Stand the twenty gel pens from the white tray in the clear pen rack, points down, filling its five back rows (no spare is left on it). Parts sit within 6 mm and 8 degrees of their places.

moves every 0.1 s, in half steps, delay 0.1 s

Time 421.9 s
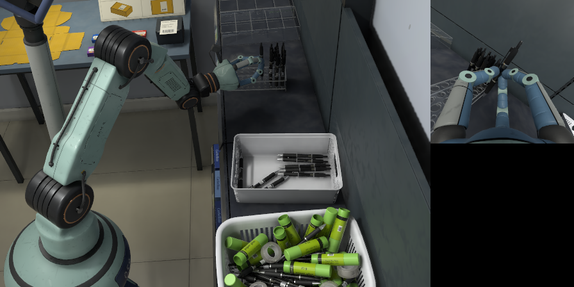C544 R515717561588490546546498411004t500485646i504505645m492505644e434655487

R504500502
R502498500500498500500
hold
hold
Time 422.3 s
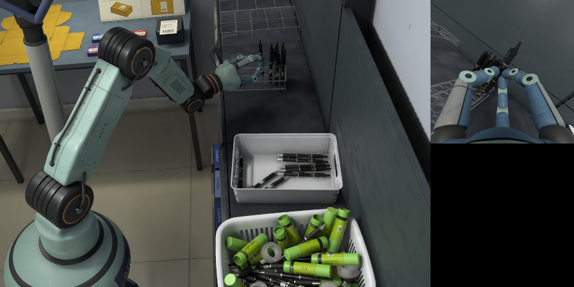C544 R515717563586489549549497413004t500485646i504505645m492505644e435655487

hold
R500500498
R504502500
R512504505500502498500
R519508510
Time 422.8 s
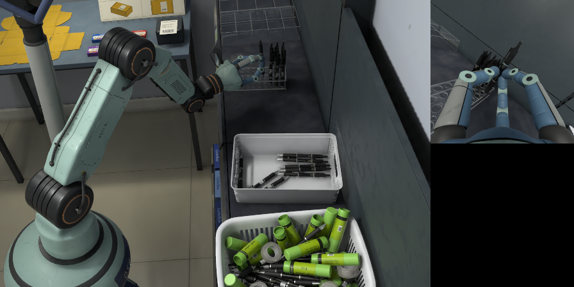C544 R516718563587488549549497413004t500485646i504505645m492505644e436656487

R527514515502500496500
R525520515502500496500
R517526510
R510526505
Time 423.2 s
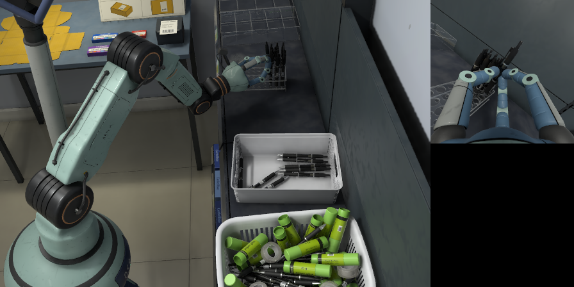C544 R521722565586486548548497412004t500485646i504505645m492505644e439662490

R504528502
R504526502498500502500
R504520502495500506500
R504516500495500508500
